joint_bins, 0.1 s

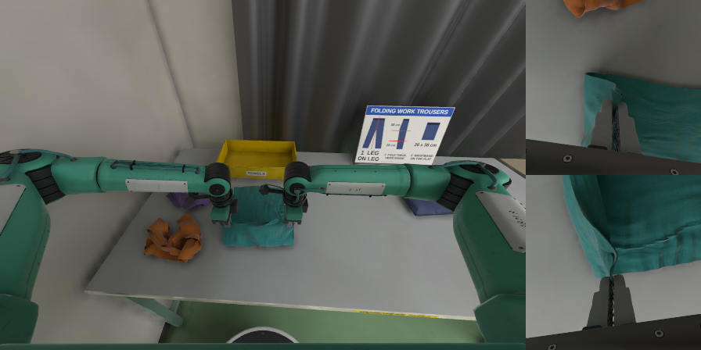R joints 82 34 -95 115 -99 84 -5, 483 -91 96, -1 0 -100, 100 -5 -1, 3. L joints 89 37 -104 116 83 -78 -13, 487 123 90, -1 0 -100, 100 -6 -1, 4. Torso joints 632. Base. Head 0 42. Camera 139 0 630, 74 0 -67, 0 -100 0

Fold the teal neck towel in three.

126 127 127 123 126 126 125 0 127 127 127 123 127 130 125 0 128 128 128 128 128 128
